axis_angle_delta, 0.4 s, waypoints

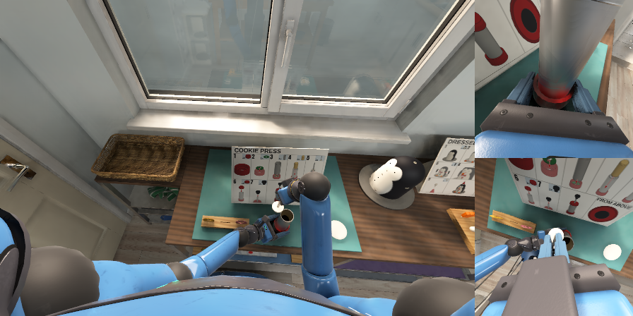R 416 -136 276, 30 17 -94, 47 -88 -1, 9. L 390 -178 30, 40 -84 -37, -90 -43 0, 70. Base. Camera 104 5 932, 58 4 -81, 7 -100 0

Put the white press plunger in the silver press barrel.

right position: -2.2 -3.9 -1.0; rotation: -0.24 0.01 -0.97 2.5; gripper: 0.0
left position: 0.0 0.0 0.1; rotation: -0.72 -0.64 0.26 0.1; gripper: 6.0
base: 0.0 0.0 0.0
